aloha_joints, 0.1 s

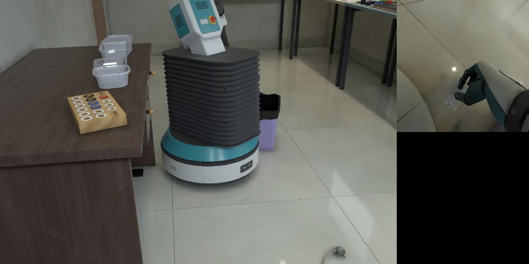R joints 12 11 44 57 -7 -25, 203 -309 37, -18 23 -96, 89 -37 -26, 6, tips 16 22 125, 21 41 115, 6 44 78, -10 40 66, -22 39 60. Torso joints 24. Base. Camera -1388 1375 1141, 66 -62 -42, -69 -72 -3
[0.203, 0.191, 0.774, 1.003, -0.129, -0.428, 0.06, 0.016, 0.022, 0.125, 0.021, 0.041, 0.115, 0.006, 0.044, 0.078, -0.010, 0.040, 0.066, -0.022, 0.039, 0.060, 0.024, 0.000, 0.000, 0.000]

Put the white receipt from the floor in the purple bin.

[0.203, 0.191, 0.773, 1.002, -0.128, -0.428, 0.14, 0.014, 0.014, 0.125, 0.021, 0.041, 0.116, 0.006, 0.043, 0.080, -0.010, 0.040, 0.066, -0.021, 0.039, 0.060, 0.024, 0.000, 0.000, 0.000]
